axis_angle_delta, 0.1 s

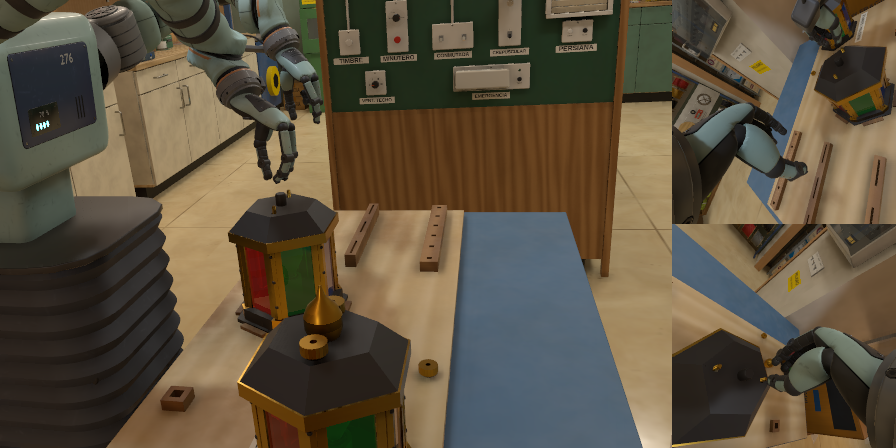R 428 -17 243, -2 -16 -99, 89 -46 5, 13, tips 13 24 104, 21 48 105, 3 52 106. L 414 211 278, 2 4 -100, -83 56 1, 31, tips 13 -9 105, 12 -69 105, 5 -37 62. Base. Camera 720 -859 491, -23 91 -35, 97 21 -8

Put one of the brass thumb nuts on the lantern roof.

right position: 0.1 -4.5 1.9; rotation: 0.26 -0.03 0.96 6.0; gripper: 2.8; thumb: 0.0 -0.6 0.0; index: -0.1 1.0 0.0; middle: 0.0 0.8 -0.1
left position: 0.3 -5.3 -0.7; rotation: 0.40 -0.39 0.83 2.4; gripper: 2.8; thumb: 0.0 -0.2 0.0; index: 0.0 0.3 0.0; middle: 0.0 0.0 0.0
base: 0.0 0.0 0.0
